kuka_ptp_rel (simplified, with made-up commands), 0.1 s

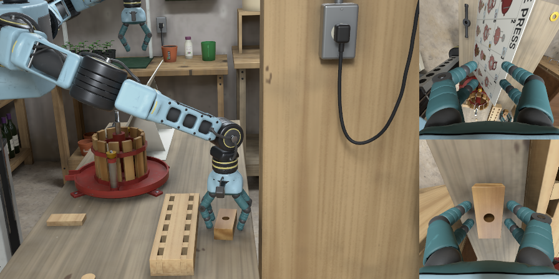R joints 73 48 -104 65 91 -62 -143, 528 -366 24, 0 0 -100, -94 33 0, 57, tips 19 -37 131, 19 37 131, -19 37 131, -19 -37 131. L joints 126 84 -104 123 104 -106 -141, 363 340 351, 0 0 -100, 100 -1 0, 40, tips 18 28 131, 19 -28 131, -19 -28 131, -19 28 131. Torso joints 747. Base. Camera 320 -1388 596, 16 93 -33, 98 -18 -3

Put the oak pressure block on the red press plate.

R: GRIP(56.4)
R: SET_thumb({thumb_x 0.0, thumb_y 2.6, thumb_z 0.0})
R: SET_index({index_x 0.0, index_y -2.7, index_z 0.0})
R: SET_middle({middle_x 0.0, middle_y -2.6, middle_z 0.0})
R: SET_ring({ring_x 0.0, ring_y 2.7, ring_z 0.0})
L: GRIP(40.2)
